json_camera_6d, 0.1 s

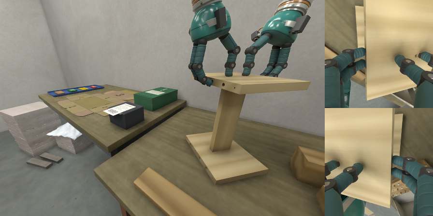R 268 -95 328, -31 91 28, 93 22 30, 48, tips 0 -36 146, 12 29 146, -12 28 146. L 140 -84 302, 31 86 41, 93 -37 7, 49, tips 0 37 146, 12 -29 146, -12 -29 147. Base. Head 0 22. Camera 1068, 0 -93 -38
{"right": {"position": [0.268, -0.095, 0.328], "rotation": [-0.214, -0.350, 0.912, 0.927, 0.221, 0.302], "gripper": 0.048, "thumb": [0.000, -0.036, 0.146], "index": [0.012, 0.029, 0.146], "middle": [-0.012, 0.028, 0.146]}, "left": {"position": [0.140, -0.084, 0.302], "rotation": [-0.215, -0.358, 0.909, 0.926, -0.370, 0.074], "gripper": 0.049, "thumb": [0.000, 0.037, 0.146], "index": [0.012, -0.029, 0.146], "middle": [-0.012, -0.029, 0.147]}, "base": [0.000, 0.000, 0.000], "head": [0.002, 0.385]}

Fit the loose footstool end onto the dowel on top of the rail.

{"right": {"position": [0.265, -0.094, 0.329], "rotation": [-0.222, -0.349, 0.910, 0.922, 0.229, 0.313], "gripper": 0.031, "thumb": [0.000, -0.034, 0.145], "index": [0.012, 0.015, 0.143], "middle": [-0.012, 0.017, 0.143]}, "left": {"position": [0.141, -0.082, 0.300], "rotation": [-0.213, -0.356, 0.910, 0.925, -0.375, 0.069], "gripper": 0.032, "thumb": [0.000, 0.033, 0.146], "index": [0.012, -0.020, 0.144], "middle": [-0.012, -0.014, 0.143]}, "base": [0.000, 0.000, 0.000], "head": [0.003, 0.385]}
